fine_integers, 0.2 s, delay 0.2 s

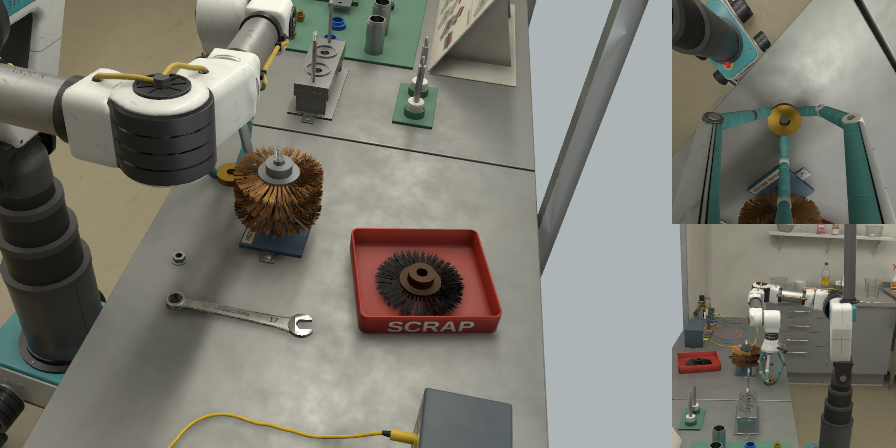R 340 121 13, 0 0 -100, 91 41 0, 45, tips 0 -27 200, 25 15 199, -26 15 199. Base. Camera 764 -742 767, -19 72 -67, 95 32 7
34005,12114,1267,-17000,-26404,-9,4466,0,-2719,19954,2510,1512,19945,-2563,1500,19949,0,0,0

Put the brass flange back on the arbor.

33974,12231,3092,-16997,-26402,-17,2966,0,-1368,19620,640,430,19359,-684,378,19402,7,3,1
